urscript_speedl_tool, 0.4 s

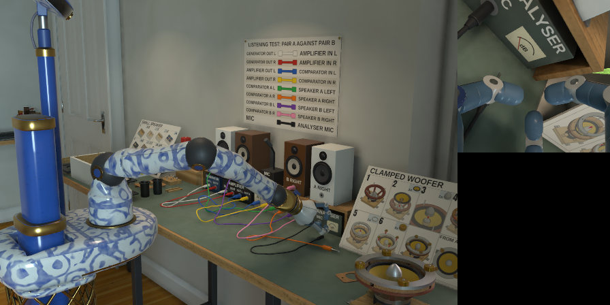R 340 580 1588, 75 54 39, 64 -41 -65, 23, tips 0 -19 132, 17 10 132, -17 10 133. Base. Camera 642, 0 20 98, 100 0 0

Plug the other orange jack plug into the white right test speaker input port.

speedl(in_tool([-0.016, 0.007, -0.029, -0.35, -0.39, 0.39]), a=5)
rq_move(212)
set_thumb([0.000, 0.000, 0.000])
set_index([0.000, 0.000, 0.000])
set_middle([0.000, 0.000, 0.000])
set_base([0.000, 0.000, 0.000])
